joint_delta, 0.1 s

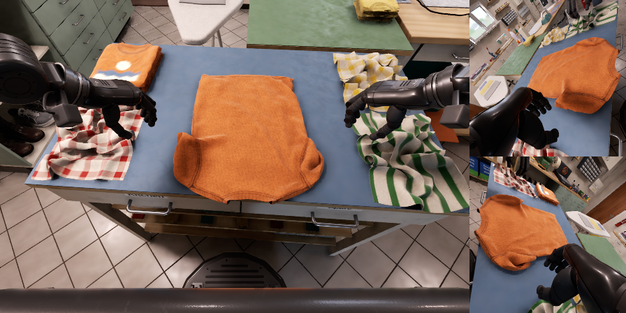R joints 61 81 -55 121 93 -59 -7, 392 -284 998, 0 1 -100, 70 71 0, 40, tips 15 19 124, 21 74 125, 4 74 125, -13 75 122, -28 77 109. L joints 88 72 -84 125 85 -55 8, 396 213 996, 0 -1 -100, -69 72 -1, 39, tips 15 -20 124, 21 -74 125, 4 -74 125, -13 -75 122, -28 -76 110. Torso joints 306. Base. Head 0 56. Camera 76 0 1383, 53 0 -85, 0 -100 0

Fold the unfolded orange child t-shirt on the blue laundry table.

R506493507460515487470501t500500500i500499500m500500500r500499500l500500500 L504499507468523493470500t500500500i500500500m500500500r500500500l500500500 E500500
